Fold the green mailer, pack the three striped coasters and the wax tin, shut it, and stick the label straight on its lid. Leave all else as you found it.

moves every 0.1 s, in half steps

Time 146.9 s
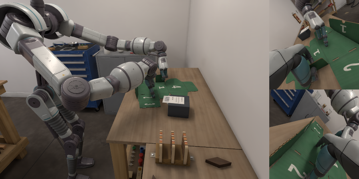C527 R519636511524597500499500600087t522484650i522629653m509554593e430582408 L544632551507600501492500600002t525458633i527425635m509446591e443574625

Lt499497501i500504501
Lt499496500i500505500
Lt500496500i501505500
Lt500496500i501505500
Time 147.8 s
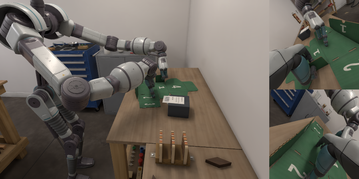C527 R519636511524597500499500600087t522484650i522629653m509554593e430582408 L544632551508600501492500600000t524452633i528433635m509446592e443574625

Lt502485492m500500496
Lm500500496
Lm500500496
Li503515491m500500496
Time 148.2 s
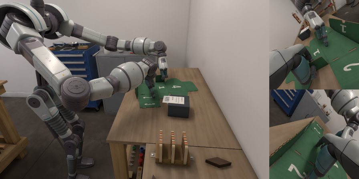C527 R519636511524597500499500600087t522484650i522629653m509554593e430582408 L544632551508600501492500600000t524451633i528433635m509446586e443574625

L507506502
Lm500500496
hold
Lm500500497
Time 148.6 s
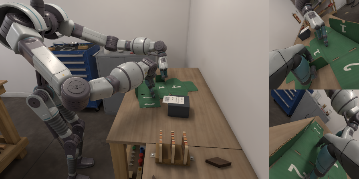C527 R519636511524597500499500600087t522484650i521629653m509554593e430582408 L544632551508600500492500600000t525451633i528433635m509446582e443574625

hold
L498500501501502502500m500499498
Ri506483505 L487486503501506502500
L475478504500508503500e490490529
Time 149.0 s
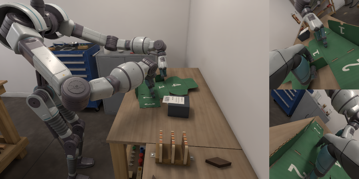C527 R519636511524597500499500600087t522484650i522629653m509554593e430582408 L542630552508600501495500600000t524451633i528433635m509445579e442573627

L467478503e485492535
L462482500
L458488498
L458494498
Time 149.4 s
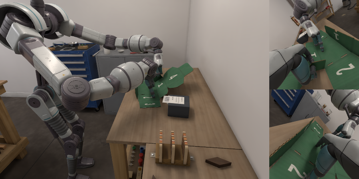C527 R519636511524597500498500600087t522484650i522629653m509554593e430582408 L534625552508600500496500600000t524451633i528433636m509445579e438573634

L455502498
L455508498
L455516498
Ri505484504 L458524498
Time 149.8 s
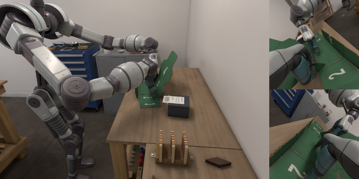C527 R519636511524597500498500600087t522484650i522629653m509554593e430582408 L524625552508600500496500600000t523451632i528433636m509445579e433574640

L458532498
L468532498
hold
Ri505483504 L499516498
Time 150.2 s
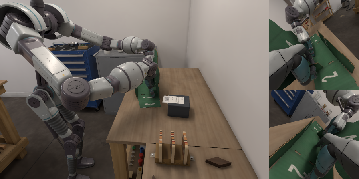C527 R519636511524597500498500600087t521484650i522629653m509554593e430582408 L518628552508600500496500600000t524451632i528433636m509445579e428577644

hold
hold
L504514499
L503520498501500502500
L503526498t503487493i503516489m500499499
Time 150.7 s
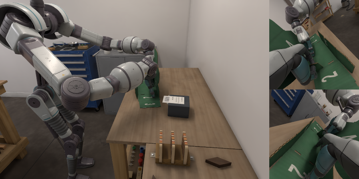C527 R519636511524597500498500600087t521484650i522629653m509554593e430582408 L518628552508600500496500600000t524451632i528433636m509445579e428577644

L504532499
L506536498
L506538498t503485493i503515491
L507542499
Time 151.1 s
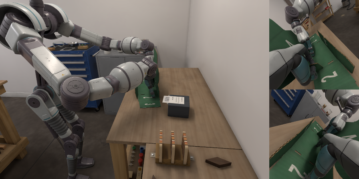C527 R519636511524597500498500600087t521484650i521629652m509554593e430582408 L518629552509600499495501600000t524452632i528434634m509444578e427577644

R502552496 L506542501
L504540499
L504538499
hold
Ri506483505
hold
L506538498
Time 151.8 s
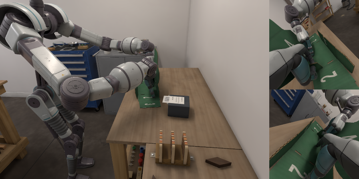C527 R519637511524597500499500600087t520484650i521629653m509554593e430582408 L518630552508600500495501600000t524452631i528434634m509444578e428578644

L506540498
L506542501
R502544496 L506542501
R499524498 L506544501
R496500498
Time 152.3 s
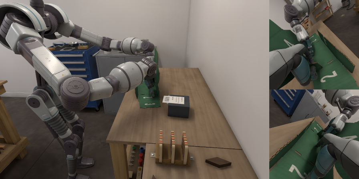C527 R518636512523597500499501600082t522487651i521626654m509554593e430582408 L518630552509600500495501600000t524453632i529434633m509443576e428578644

R494476499i507484504 L506542501
R493456495t500506503i505482504
R484440487497500500500t497499501i499501500
R470440475497500500500t496502501i495508498
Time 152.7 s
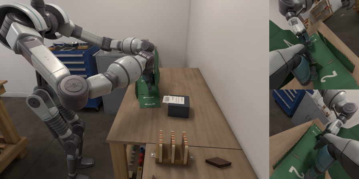C527 R515627510524597498499502600068t524493653i527610658m509554593e430578405 L519630552509600500496500600000t524453632i529434634m509443576e428578644

R456444464499500498500t497497500i494515497 L503544500
R448446457499500498500 L501546502
R445446454499500498500t500495499i499509498 L501548502
R455454459499500498500i500505499e465466446 L501550502
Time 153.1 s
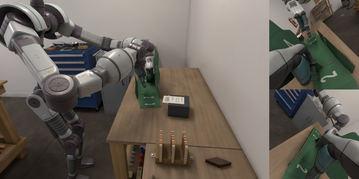C527 R503611501527596497499504600080t521489653i522627654m509554593e423572393 L519630552509600500496501600000t524453632i529434634m509443576e428578644

R475478479e479478468
hold
R507512502501500504500
R508510501 L501552502
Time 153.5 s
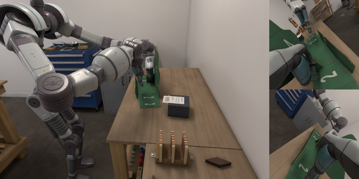C527 R501609499527596497499503600083t522488652i522628653m509554593e421569389 L519630552509600500496501600000t524453632i529434633m509443576e428578644

hold
L500550503
L500548503
R508510501
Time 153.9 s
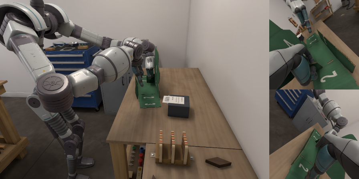C527 R501609499527596497499503600083t522488652i522628653m509554593e421569389 L519630552509600500496500600000t524453632i529434634m509443576e428578644

R511512501
R511514501
hold
hold
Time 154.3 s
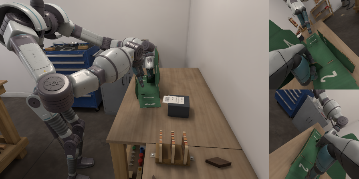C527 R501610499527596497499503600083t522488652i522628653m509554593e421570389 L519630552509600500496500600000t524453632i529434634m509443576e428578644

hold
R475506469502500499500t500502501i500498501
R447504437503500498500t500507502i500496501
R430504418503498495500t500515503i500488503m500500497
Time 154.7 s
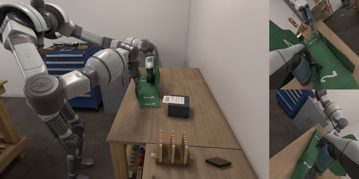C527 R494610491529596498499502600077t522492653i522625654m509554593e414568382 L519630552509600500496500600000t524453632i529434634m509443576e428578644

R432508421503498495500t500504500i500499500m499500500
R446532438t500500499i500499500m500500501 L498546501
R466558458503500500500t500498500i500497501m500500501
R487584480t500511502i500484502m500500497
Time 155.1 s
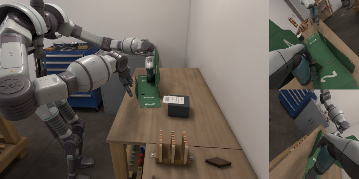C527 R483617479531595501498500600071t522495654i522620656m509554593e397562370 L519630552509600500496500600000t524453632i529434634m509443576e428578643

R504592492t500502500i500498500m500500501
R514586499t500499498i500502498m500500501
R518568501t500495498e506522513
R514542502t500501500i500497500m500500499
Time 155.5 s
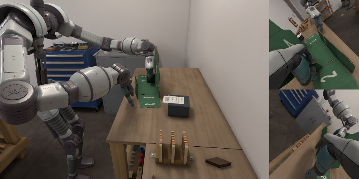C527 R484632479531595501498500600068t522498653i522618655m508554593e395568372 L519630551509600500496500600000t524453632i529434634m509443576e428578644

R508518501t499500500i500501500m500500501
Rm500500501
Rm500500501
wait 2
R504502502
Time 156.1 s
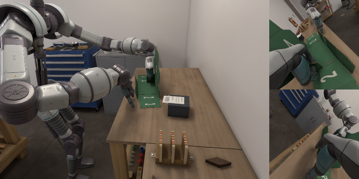C527 R484633479531595501498500600068t521498653i522618655m508554593e396568372 L519630551509600500496500600000t524453632i529434634m509443576e428578643

hold
R506502501
hold
hold
R533502494500500503500
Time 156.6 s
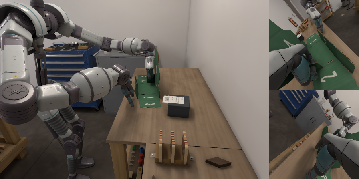C527 R485632479531595501498500600068t521498653i522618655m508554593e396568372 L519630551509600500496500600000t524453632i529434634m509443576e428578644

R562498491499500508500t500505501i500495501m500500498
R580494498499500518500t501500500i499499500m500500499
R578492512500500526500t500503500i499497500
R571490528500500528500t500505501i500494501
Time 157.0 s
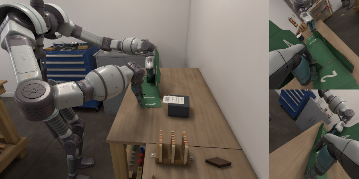C527 R499631479518598501498499600064t521500654i522615655m508554592e407571379 L519630551509600500496500600000t524453632i529434634m509443576e428578643

R560488544498500527500t501517501i501483501m500500496
R546490558497500525500t501528500i502473500
R531496568499500521500t501528498i501474498
R506504569498502514500t501519497i501485497m500500496e543508545
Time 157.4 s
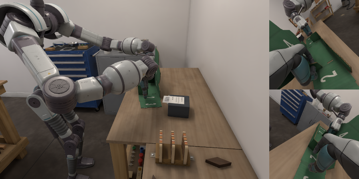C527 R505628491501600501498500600021t522528654i524585655m508554588e422574393 L519630551509600500496500600000t524453632i529434634m509443576e428578643

R487510567t499485499i497520499m500500504e523508525
R468516559t499476500i497533499m500500503
R460520550t499477501i497536498m500500506
R474514528i499523496
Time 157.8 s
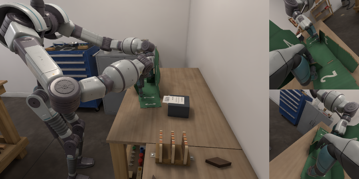C527 R499630501500600499499501600053t521510654i521613654m508554591e425576397 L519630551509600500496500600000t524453632i529434634m509443576e428578644

R493508511t500496500i500513497
Ri501505499
Ri501499501
R509504498t500501499i501492502
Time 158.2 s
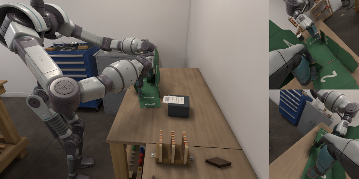C527 R497631502501600500499500600062t521506654i521624652m509554593e424577397 L519630551509600500496500600000t524453632i529434634m509443576e428578644

R525498483t500503500i501486503
R541492468t500504500i501486502
R545492451t500505500i500490501
R539498443501504502500i500494500
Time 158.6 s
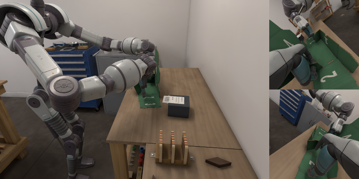C527 R504629495501600500499500600050t522511653i521608654m509554593e425575396 L519630551509600500496500600000t524453632i529434634m509443576e428578644

R534508437503516500500t500503499i500494499
R530514435503530498500t500504495i500494496
R526516436503536498500t500505492i500494492
R525514439503536498500i501495492e456488458
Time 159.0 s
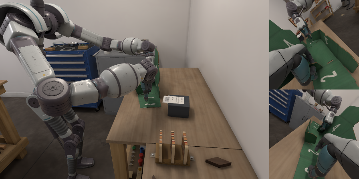C527 R509630483502600502516498599041t522516649i522601650m509554593e418574389 L519630551509600500496500600000t524453632i529434634m509443576e428578644

R528514442503536495500t500501496i501496492
R533512448503536495500t501503493i501497493
R540508463503538498500t501506497i500496500m500500499
R552498479503536498500t500501497i500500498
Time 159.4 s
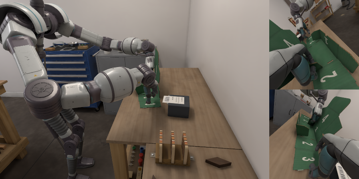C527 R516631472505600504545494589033t523521642i523595643m509554593e412572384 L519630551509600500496500600000t524453632i529434634m509443576e428578643

R566496496503532498500t500501499i500499500
R572502510503526498500t501503499i501496497m500500498
R566512522502516499500t501500498i500500498m500500501
R552522530502508499500t500501500i500499500m500500501
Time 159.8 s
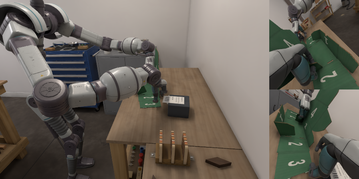C527 R528631474507600505558492581031t523522640i524593640m509554592e416574388 L519630551509600500496500600000t524453632i529434634m509443576e428578643

R531534536500500497500t500506498i500495499m500500498
R509540537499492498500t501501496i501500497m500500501
R481530515495480494500t500501499i500499499m500500499
R462512494493472488500t501496498i500504499m500500502e476492473
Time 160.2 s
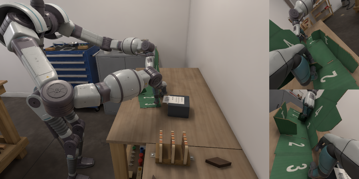C527 R528637478510599504550492586029t523524638i524592639m509554592e419578393 L519630551509600500496500600000t524453632i529434634m509443576e428578643

R463504489493468485500t500499500i500501500e475488469
R476502501492466483500t500502499i500498499m500500498
R486506514493464485500t500507499i501493498m500499496
R491504517494464487500t500506499i501494498
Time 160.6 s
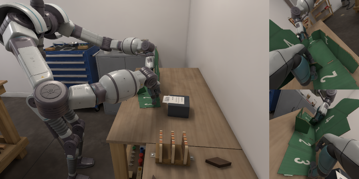C527 R523636479520598503530491595027t523525637i524591638m509554591e416576389 L519630551509600500496500600000t524453632i529434634m509443576e428578643

R496504524494464489500t501506498i501494498m500500496
R499500531493464491500t501504495i501496496m500500496
R502498547491470492500t501495497i500506498m500501504
R503496562491482489500t500496498i499506499
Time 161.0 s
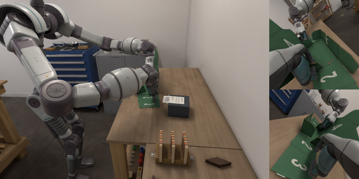C527 R521635486528596503504495600021t525528633i525587634m509554589e419577392 L519630551509600500496500600000t524453632i529434634m509443576e428578644

R496490569494498487500i499507500
R487484574498510484500t500501500i500501501m500500502 L498546501
R490480572496516482500t500501500
R500482571498516484500t500505499i501493499m500500498
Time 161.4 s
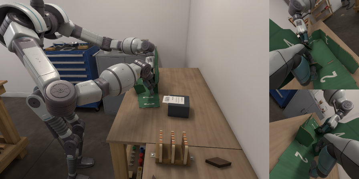C527 R520630501539592499510497599023t524528633i525589635m509554592e420579395 L519630552509600500496500600000t524453632i529434634m509443576e428578643

R522488567498512488500t501511497i502487496m500500496e525512534
R536496555499506493500t502518495i503482493
R531502532t501516495i502485495m500500496
R516504513t499494503i498508505m500500503
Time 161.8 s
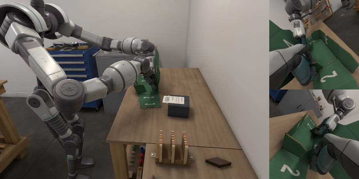C527 R524629510544590497514497599000t526545628i528571629m509554587e425581402 L519630551509600500496500600000t524453632i529434634m509443576e428578643

Ri497516507m500500503
R507504499i497517506m500500506
R504506499t500496501i499509502m500501505
R493506491t500496500i499508501m500502505
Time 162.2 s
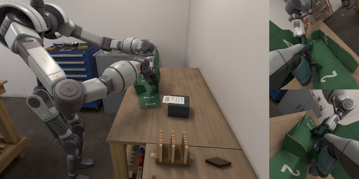C527 R524629510544590497513497599018t524532633i525589636m509553593e425581402 L519630551509600500496500600000t524453632i529434634m509443576e428578643

R479506476t500497500
R481514451501496507500t500494500i499507499m500501500
R495524430502488516500t500495500i499505499m500500498
R512532416502484522500t499493504i498507503
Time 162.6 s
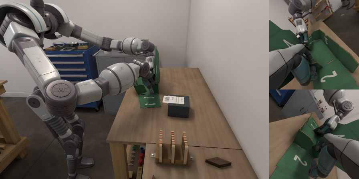C527 R520631499539592500508497600029t524526633i524597636m509555594e421579395 L519630551509600500496500600000t524453632i529434634m509443576e428578643

R521534417501482524500t500497501i500501500
R518526427505492522500t498495505i499502505
R510512438508506519500i500497502
R498498456508518519500t497495508i499500508
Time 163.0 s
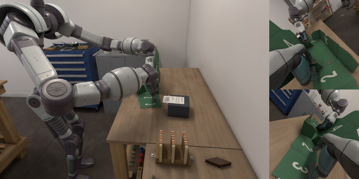C527 R521635486527596504505494600035t523521638i523599640m509555593e419576392 L519630551509600500496500600000t524453632i529434634m509443576e428578643

R492484473507524522500t498497507i500497502
R487480487507528525500t499497506i499501505
R484478490508528527500t500499504i500499500
R486478488510528525500t501497504i499504506
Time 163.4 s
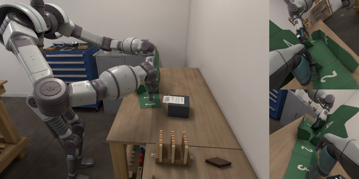C527 R516629481509599507528491596039t521517646i522598645m509555593e417573388 L519630551509600500496500600000t524453632i529434634m509443576e428578643

R486478488510528525500t501498504i500502504
R486478488510528525500t500497504i499504507
R484478487507526525500t500499502i500501502e487480477
R484480487507526525500t500499503i500503505e487480477
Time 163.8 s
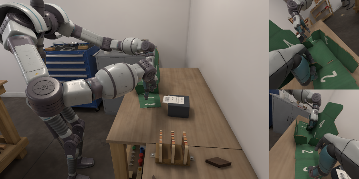C527 R511624479494599513548492587044t522514650i522602651m509555593e414570384 L519630551509600500496500600000t524453632i529434634m509443576e428578643

R486480488509528524500t500498502i500500501e485482478
R486480488510528525500t501496503i500503503
R484478487510528525500t502498501i500501501
R484478487510526525500t501495501i500505501
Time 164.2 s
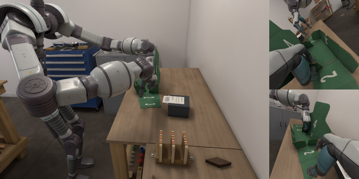C527 R507619476482596521564495577049t522511653i521605654m509555593e411567379 L519630551509600500496500600000t524453632i529434634m509443576e428578643

R486480488509526524500t499493500i500506500
R494490492505518516500t498490500i500509500
R500500497t499489500i500511500
Rt500489500i500511500
